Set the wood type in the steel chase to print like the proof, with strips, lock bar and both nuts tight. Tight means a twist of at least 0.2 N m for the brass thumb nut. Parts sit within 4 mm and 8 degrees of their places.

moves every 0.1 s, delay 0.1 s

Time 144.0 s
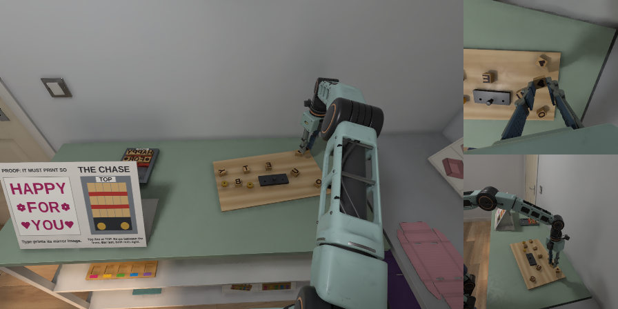C545 R580664428501600505588496547029e560569342

B502532500
B502534500
B502536500
B502538500
B503538500
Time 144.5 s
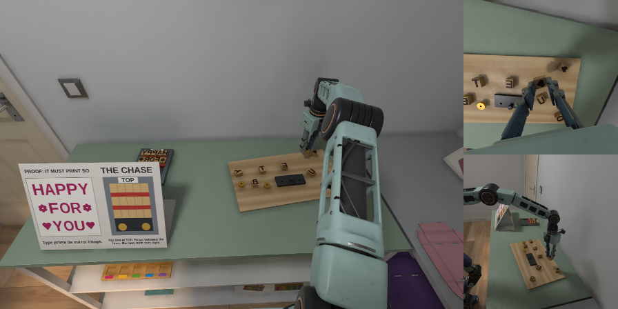C545 R580664428501600505588496547029e561569342

B503538500
B502538500
B502538500
B502538499
B503536499
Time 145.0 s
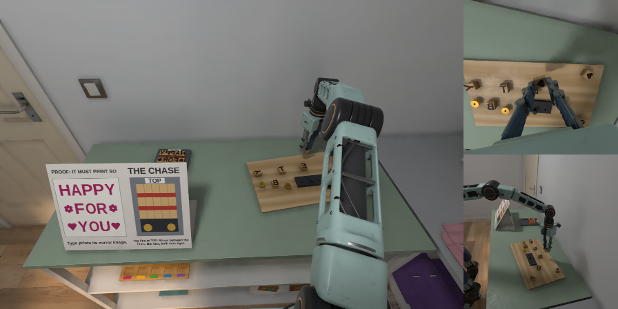C544 R580664428501600505588496547029e561570343

B502534500
B502531500
B502529500
B502527500
B501523500
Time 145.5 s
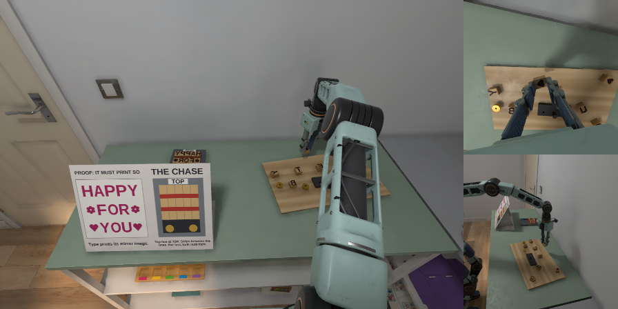C545 R580664428501600505588496547029e560569342

B501520500
B501516500
B501512500
B501508500
hold
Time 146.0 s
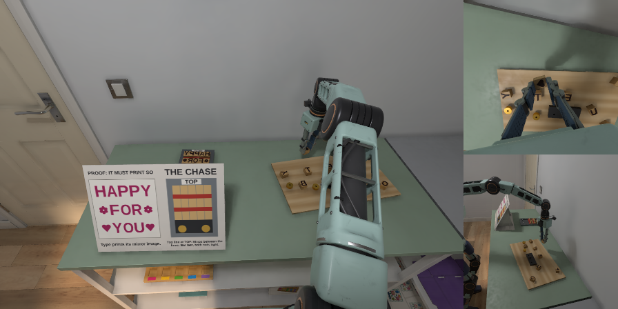C545 R580664428502600505588496547029e559569342

hold
hold
hold
hold
R487500498
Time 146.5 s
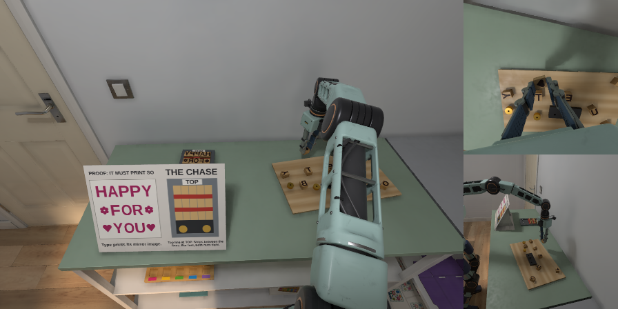C545 R580664428501600505588496547029e559569343

R473500496500498500500
R458499494500495500500
R449499493500492500500
R441500492499488500500
R437500491499484500500
